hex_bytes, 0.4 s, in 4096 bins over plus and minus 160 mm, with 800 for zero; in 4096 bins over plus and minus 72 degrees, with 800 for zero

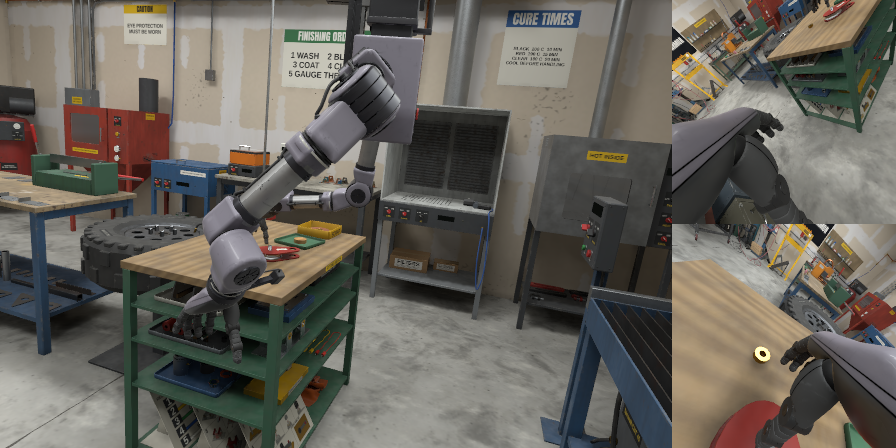R -288 459 1714, -3 100 3, -88 -5 47, 88, tips 15 -9 124, 25 94 125, 5 93 125, -15 93 122, -37 89 109. L -184 415 751, 6 100 -1, 67 -4 -74, 96, tips 15 20 118, 27 -113 120, 5 -115 121, -17 -114 117, -41 -110 98. Base. Camera 536, 2 21 98, 100 -9 0

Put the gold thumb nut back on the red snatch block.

8E49DF82981D8155FA5B88028A88017F97978018007AE7FF8007AF7FF8087E480380080080080080080000B800800800800800800800800800800800800800800800800800800
